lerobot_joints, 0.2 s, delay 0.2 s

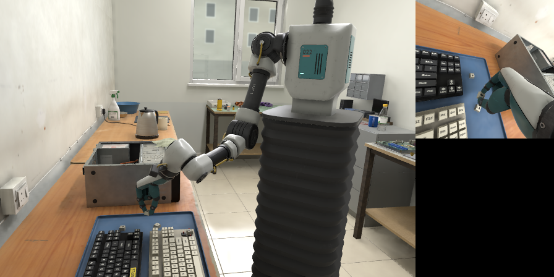R joints 18 4 69 -33 -83 88, 466 -370 77, 1 0 -100, 7 -100 0, 3, tips 15 34 124, 16 59 125, 7 44 63, -10 42 57, -22 42 51. Torso joints 457. Base. Camera 1149 237 529, -84 -49 -24, -51 86 3
{"j1.pos": 17.7, "j2.pos": 4.2, "j3.pos": 68.8, "j4.pos": -33.2, "j5.pos": -83.2, "j6.pos": 87.9, "grip.pos": 3, "thumb_x.pos": 15.2, "thumb_y.pos": 34.3, "thumb_z.pos": 124.0, "index_x.pos": 15.6, "index_y.pos": 59.2, "index_z.pos": 125.4, "middle_x.pos": 6.8, "middle_y.pos": 44.5, "middle_z.pos": 63.1, "ring_x.pos": -9.9, "ring_y.pos": 41.7, "ring_z.pos": 56.6, "little_x.pos": -21.8, "little_y.pos": 41.6, "little_z.pos": 50.9, "t1.pos": 456.9, "forward.pos": 0.0, "left.pos": 0.0, "turn_left.pos": 0.0}

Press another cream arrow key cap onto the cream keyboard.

{"j1.pos": 27.2, "j2.pos": -4.1, "j3.pos": 55.2, "j4.pos": -35.5, "j5.pos": -101.6, "j6.pos": 119.7, "grip.pos": 0, "thumb_x.pos": 17.0, "thumb_y.pos": 52.2, "thumb_z.pos": 117.6, "index_x.pos": 18.5, "index_y.pos": 41.2, "index_z.pos": 118.0, "middle_x.pos": 6.8, "middle_y.pos": 44.9, "middle_z.pos": 62.8, "ring_x.pos": -10.3, "ring_y.pos": 42.4, "ring_z.pos": 55.9, "little_x.pos": -21.2, "little_y.pos": 41.1, "little_z.pos": 51.0, "t1.pos": 457.0, "forward.pos": -0.1, "left.pos": 0.1, "turn_left.pos": 0.0}
